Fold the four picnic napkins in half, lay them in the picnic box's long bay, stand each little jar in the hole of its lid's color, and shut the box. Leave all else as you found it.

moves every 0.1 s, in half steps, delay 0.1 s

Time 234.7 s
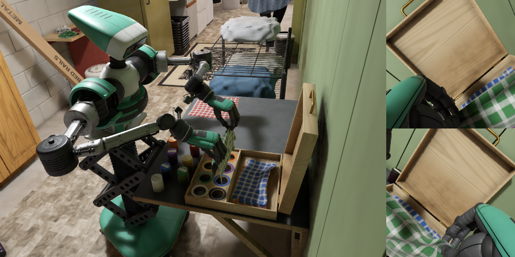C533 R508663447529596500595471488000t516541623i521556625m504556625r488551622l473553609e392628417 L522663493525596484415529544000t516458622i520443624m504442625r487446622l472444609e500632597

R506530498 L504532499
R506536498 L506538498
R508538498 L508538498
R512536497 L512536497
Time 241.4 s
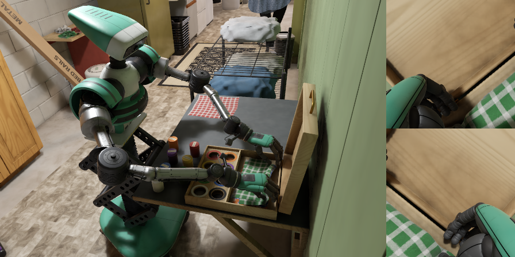C533 R552700434549587497586451489020t515529624i521564625m504565625r488565621l472567609e425649426 L565699480542587474423549540020t515470624i521436626m504436625r487435622l472433609e495652581

R496474501501500502500 L494476502501500502500e508482506
R494472502501500504500 L492472502503500503500
R492472502502500506500 L493472504503500503500
R489472505502500508500 L491472505502500506500
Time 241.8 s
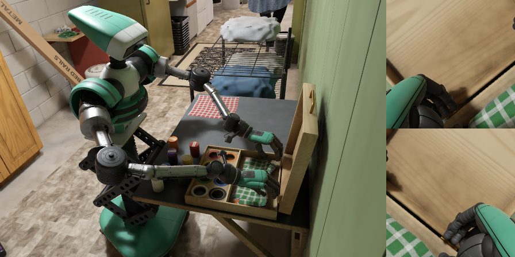C533 R551695434550587497586451489020t515529624i521564625m504565625r488565621l472567609e425647425 L564695480542587474423549540020t515470624i521436626m504436625r487435622l472433609e496649582

R486468508500500508500t500499500i500501500m500501500r500501500l500502500 L488468508504500507500t500502500i500499500m500499500r500499500l500498500
R479468512501500510500 L481466512505500511500
R474466518502500514500t500498500i500502500m500502500r500502500l500502500 L474464518506500513500t500502500i500498500m500498500r500498500l500498500
R471464521501500516500 L472464519506500515500
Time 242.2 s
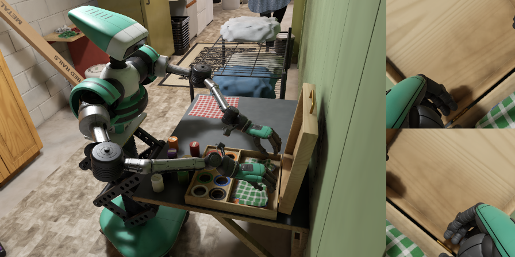C533 R548689436544590498589456489021t515529624i521565625m504565625r488566621l472568609e423641423 L562689482537590477420544541022t515472624i521435626m504435625r487434622l472432609e498645585

R469464523501500516500t500498500i500502500m500502500r500502500l500502500 L470464519508500514500t500502500i500498500m500498500r500498500l500498500
R469464522503500516500 L470464519508500514500e507466517
R469464522503500516500t500498500i500502500m500502500r500502500l500502500e490484495 L471464521508498514500t500502500i500498500m500498500r500498500l500498500
R469464522503500518500 L472464519508500514500
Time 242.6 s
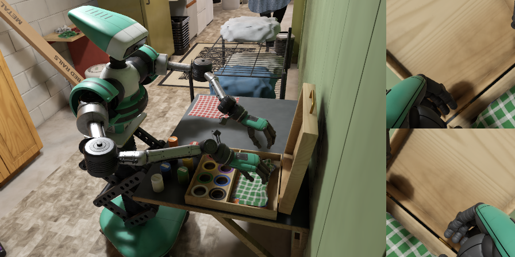C533 R541682441534594499593466488025t515527624i521567625m504567625r487568621l472570609e421635421 L555682486528594481416534543026t515474624i521433626m504433625r487432622l472430609e499640590

R471468521503500516500t500498500i500502500m500502500r500502500l500502500 L472466519506500515500t500502500i500498500m500498500r500498500l500498500
R478470519501498512500r500501500l500501500 L477470515506500513500i500499500r500499500
R483480513501498510500 L483480513505500509500
R491488505 L492488507
